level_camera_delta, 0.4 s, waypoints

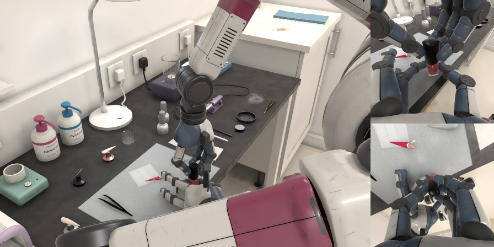R 20 564 674, 0 100 0, 83 0 55, 20, tips 0 -17 144, 23 12 145, 0 21 147, -23 10 145. L 23 612 668, -21 31 93, 97 14 18, 20, tips 0 20 144, 23 -78 145, 0 -18 147, -23 -77 145. Camera 638, 0 54 84, 100 0 0

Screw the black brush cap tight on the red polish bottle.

R500500500500502500507t500495500i500504500m500504499r500505500 L500500500501500500485t500491497i500500500m500519492r500499500
